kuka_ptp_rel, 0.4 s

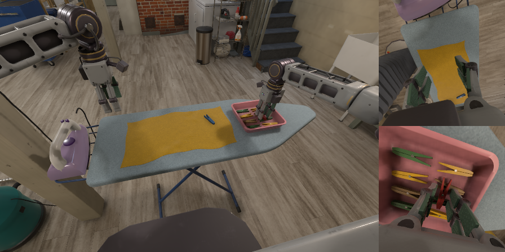R joints 79 62 -86 73 87 -84 11, 628 -513 914, -1 0 -100, -1 -100 0, 32. L joints 100 36 -89 89 -82 97 -34, 608 137 1109, 1 0 -100, 100 5 1, 69. Torso joints 358. Camera 107 -20 1445, 69 -15 -71, -22 -98 0

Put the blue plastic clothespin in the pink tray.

R: PTP_REL {A1 0.75, A2 0.08, A3 0.49, A4 0.25, A5 0.11, A6 -1.43, A7 0.10}
